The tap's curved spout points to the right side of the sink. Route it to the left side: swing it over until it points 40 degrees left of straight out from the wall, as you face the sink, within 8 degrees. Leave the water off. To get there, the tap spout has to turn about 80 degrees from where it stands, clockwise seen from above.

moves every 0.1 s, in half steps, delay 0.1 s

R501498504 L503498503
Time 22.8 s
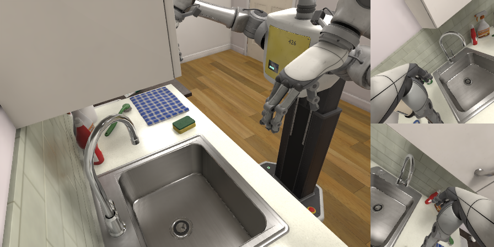C537 R475583452500600500409500459104t509490633i525612635m507613635r489613631e486551547 L551578356500600500591500541104t509510633i525388635m507387635r489387631e646575343

L495502504501498502500t501496501i500504501m500504500r500504500
L485508505502494506500t501493501i500507501m500507500r500507500
L466522506508486512500t502490500i500510500m500510500r500510500
L443536507511480519500t502490500i500510500m500511500r500511500
L428544512515474524500t502490500i500510500m500511500r500511500
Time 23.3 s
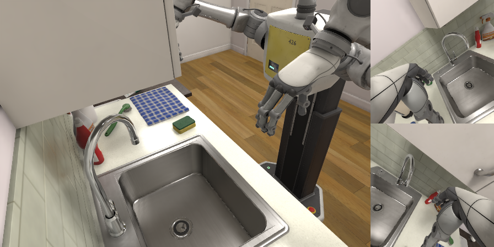C537 R475583452500600500409500459104t509490633i525612635m507613635r489613631e486551547 L543582357492600505587504549085t510499634i525399636m506398635r489397631e642578342

L424544515517472525500t502490500i500510500m500511500r500511500
L422540522516472528500t502490500i500510500m500511500r500511500
L423538527516472528500t502490500i500510500m500511500r500511500
L422536532515472527500t501497500i500504500m500505500r500505500e424576497
L422534535515472527500t501497500i500504500m500504500r500504500
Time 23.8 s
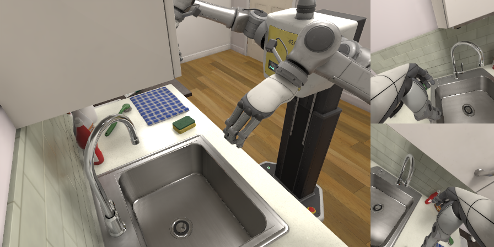C537 R475583452500600500409500459104t509490633i525612635m507613635r489613631e486550547 L522593362468594514570513570056t513486634i525413636m506414635r489414631e627593340

L422532541515472527500t500497500i500503500
L424530544517474525500t500495500i500504500
L424524547515474527500t501482498i499511499m500506499
L425522548515472527500t500499500i500500499m500501500
L426520553515472527500i500498500
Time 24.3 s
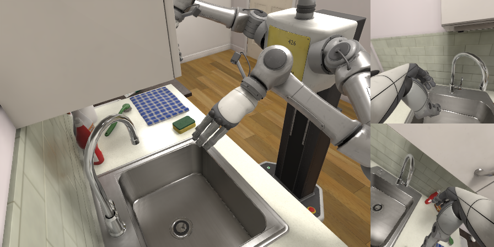C537 R475583452500600500409500459104t509490633i525612635m507613635r489613631e486550547 L500600372444581516547515587038t515474633i524422635m506419635r489415631e604611345

L426518555517472525500
L426514558517472525500
L427512560515472527500m500499500
L427510560515474527500e410538564
L426510558517474525500e414532569
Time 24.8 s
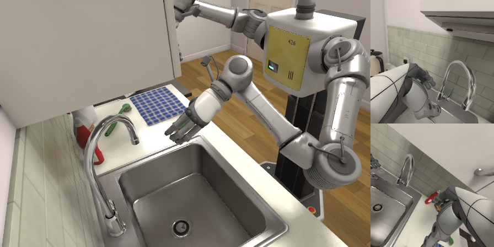C537 R475583452500600500409500459104t509490633i525612635m507613635r489613631e486550547 L480604387424564510521510597050t513482634i525416636m506416635r489415631e579624359

L430508550515474524500e422526569
L436508542514476522500e434522564
L448504529510482518500
L466504516506488510500
L483500504502494506500
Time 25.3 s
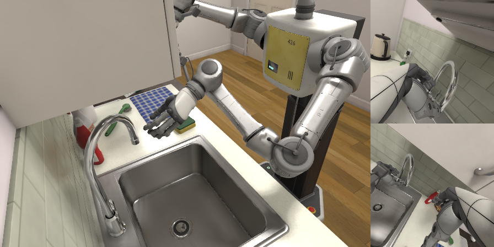C537 R475583453500600500409500459104t509490633i525612635m507613635r489613631e486550547 L464605396413550501501501600050t513482634i525416636m506416635r489415631e563629374

hold
hold
hold
hold
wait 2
L504496502501500502500
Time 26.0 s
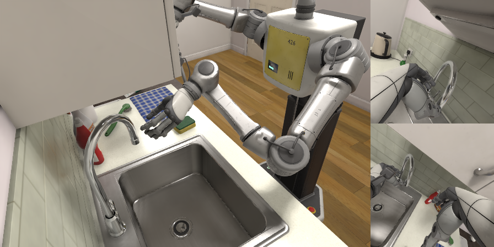C537 R475583452500600500409500459104t509490633i525612635m507613635r489613631e486550547 L463605395413549500501501600050t513482634i525416636m506416635r489415631e563629374

hold
hold
Li500501500
L493504501t501496500i500504500m500504500r500504500
L480510501t501495500i500505500m500505500r500505500
L466518503i500506500m500505500r500505500
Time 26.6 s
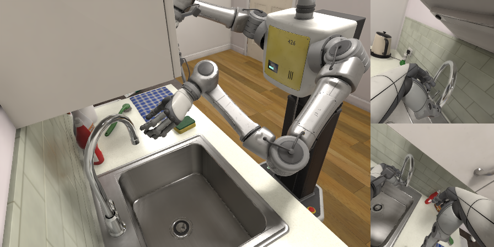C537 R475583452500600500409500459104t509490633i525612635m507613635r489613631e486550547 L461606396412548501501500600044t514479634i525420636m506419635r489418631e562629375

L457522502t501496500i500506500m500505500r500505500
L459522501t501496500i500506500m500505500r500505500e485496513
L467518502i500506500m500505500r500505500
L480512501t501496500i500506500m500505500r500505500
L489506502t501496500i500506500m500505500r500505500
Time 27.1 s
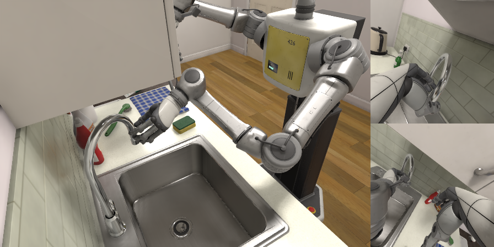C537 R475583452500600500409500459104t509490633i525612635m507613635r489613631e486550547 L452611396413549501501500600032t514474634i525427636m506426635r489425631e560629378

L496500501i500501499m500505500r500505500
Lt501496500m500505500r500505500
Lt501496500m500505500r500505500
Lm500501500r500505500
Lt501496500i500499500r500505500
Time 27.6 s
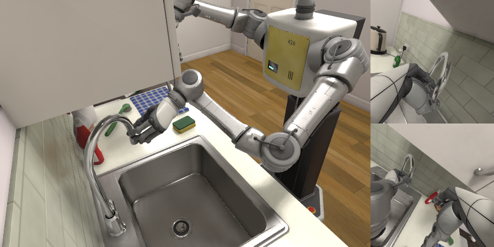C537 R475583452500600500409500459104t509490633i525612635m507613635r489613631e486550547 L451612396412548501501500600022t515468634i525428635m506432636r489433631e559629379

Lt501496500r500505500
Lr500505500
L504498499i500501500m500502499r500498500
L510498497500504500500t501484495i499509498m500507498
L521498490500510500500t502478492i499512497m500509497
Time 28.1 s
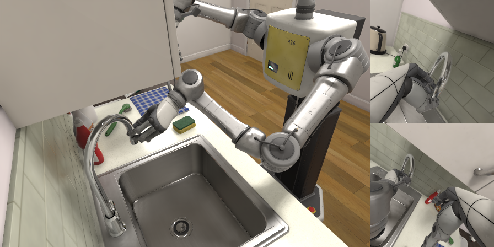C537 R475583453500600500409500459104t509490633i525612635m507613635r489613631e486550547 L451612396412548502502500600018t516465634i525429635m506432635r489436631e560629378

L534498479500520500500t501482493i499510497m500506497
L548498470500528500500t502478491i499511496m500507497e569502439
L557498459500534500500t502475490i499513496m499508497
L560498451500538500500t503471487i498516495m499509496
L560498444500540500500t503467485i498518494m499511496
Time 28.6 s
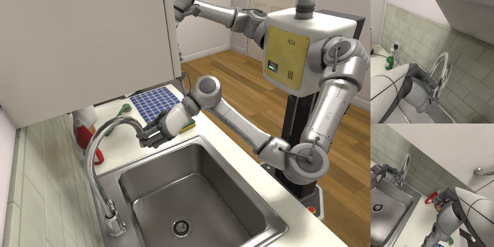C537 R475583452500600500409500459104t509490633i525612635m507613635r489613631e486550547 L462612389416549523526500596015t516463633i525430635m506433635r489435631e578630363

L554498440500540500500t504464482i497520492m500512495e612476431
L549498437500540500500t504464482i498521492e608462436
L543498434500540500500t504462481i498523491m500514494r500502500e602452444
L538498431500538500500t504463481e592440450
L534498429500538500500t504463481
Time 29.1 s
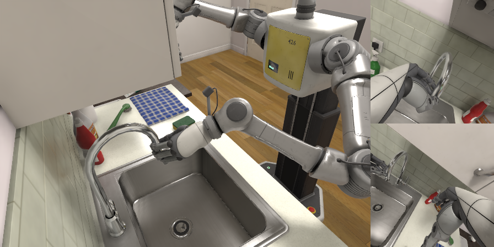C537 R475583452500600500409500459104t509490633i525612635m507613635r489613631e486550547 L474612374429549551558500581014t517462633i526431635m507433635r489436631e605620347

L527498427500540500500t504463481
L520498425500540500500t504463481m499515493
L514498424500534500500t504463481e516410481
L507498423498532501500t504463481e489450493
L500498423498534501500t504463481e457498505
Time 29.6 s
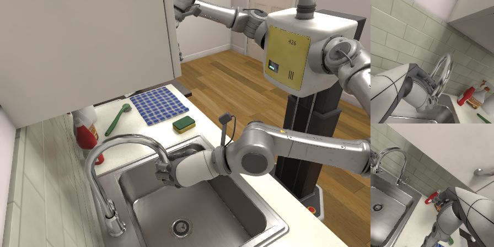C537 R476583452500600500409500459104t509490633i525612635m507613635r489613631e486550547 L480612356450549572582500558014t517462633i527431635m507433636r489437631e615599341

L496496427500536500500t504463481
L492496438500534500500t504463482
R500500503 L491496452498528501500t504464482
L492496470498518501500t504464482
L494496484500510500500t504464482
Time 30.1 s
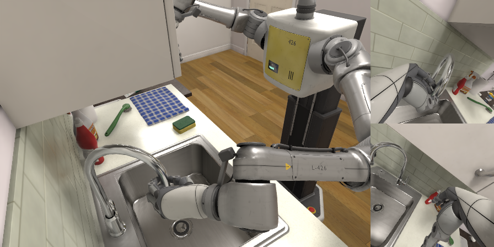C537 R475583452500600500409500459104t509490633i525612635m507613635r489613631e486550547 L479612341471549582594500534014t517462633i527430635m507433636r489437631e598602344

L498496494501504502500t504464482
Lt504464482
Lt504464482
Lt504464482
Lt503470487i496519493m499512495
Lt501488496i498507498m500505498
L500494503t500501500i501500500m500499500
L500494500i501499500r500499500
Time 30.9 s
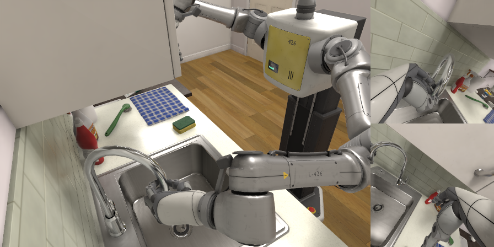C537 R475583452500600500409500459104t509490633i525612635m507613635r489613631e486550547 L479612340472548583595500532015t517462633i526430635m507433636r489437631e595602345

L502494499m500498500r500498500
L505492496t500499499i500499500m500498500
L506490492t500501499i500497500m500497500r500497500
L513486481t499508500i500494500m500494500r500492500
L521482472t498512501i499491500m500491500r500489500
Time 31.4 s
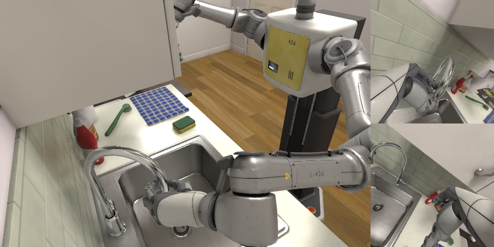C537 R475583452500600500409500459104t509490633i525612635m507613635r489613631e486550547 L479611338472548583595500532020t516465633i527427635m507430636r489434631e595601345

L528478462t498513501i499489500m500490500r500486500
L539480459t498512501i498488500m500489500r500487500
L547484460t498512500i499489500m499489500r500487500
L553488460t498511500i499490500m499490500r500489500
L545490469i500494500
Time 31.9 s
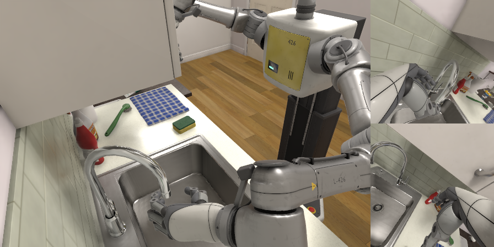C537 R475583452500600500409500459104t509490633i525612635m507613635r489613631e486550547 L488607327472548583595500532055t513483634i525411635m507414636r489414632e598598344

L533494483i500498500
L517496496i500501500
Li500502500
Li500502500
hold
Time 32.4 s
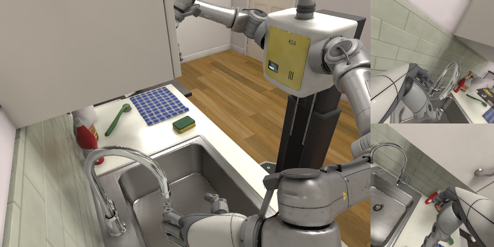C537 R475583452500600500409500459104t509490633i525612635m507613635r489613631e486550547 L494606323472548583595500532064t512489634i525408635m506409636r489409631e600597343

hold
hold
hold
L501498507
hold
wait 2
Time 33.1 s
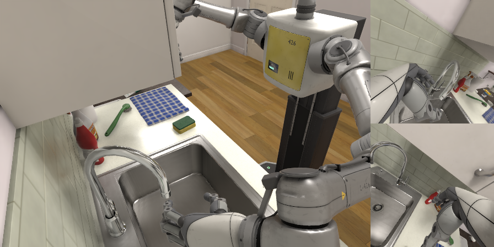C537 R475583452500600500409500459104t509490633i525612635m507613635r489613631e486550547 L494606324472548583595500532064t512489634i525409635m506409636r489409631e601598343

hold
hold
hold
hold
hold
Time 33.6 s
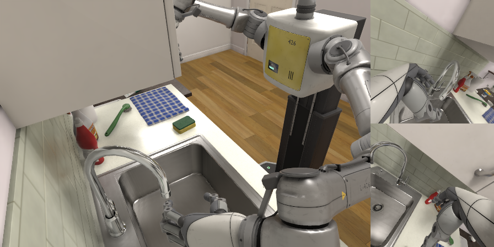C537 R475583452500600500409500459104t509490633i525612635m507613635r489613631e486550547 L494606324472548583595500532064t512489634i525409635m506409636r489409631e601598343

hold
hold
hold
hold
hold
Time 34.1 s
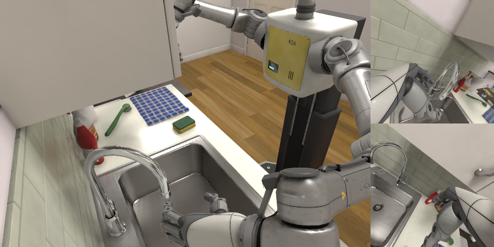C537 R475583452500600500409500459104t509490633i525612635m507613635r489613631e486550547 L494606324472548583595500532064t512489634i525409635m506409636r489409631e601598343

done
